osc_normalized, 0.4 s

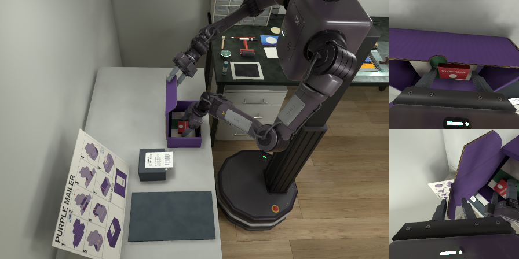R 547 -72 238, 58 70 -41, -58 0 -82, 36. L 494 21 44, 50 0 -87, 1 100 0, 87. Base. Camera 538 900 1157, -7 -61 -79, -100 4 5

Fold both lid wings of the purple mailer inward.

[-0.076, -0.119, 0.101, -0.001, 0.187, 0.013, 0.19, 0.002, 0.001, 0.244, 0.002, 0.001, 0.015, -0.57, 0.000, 0.000, 0.000]
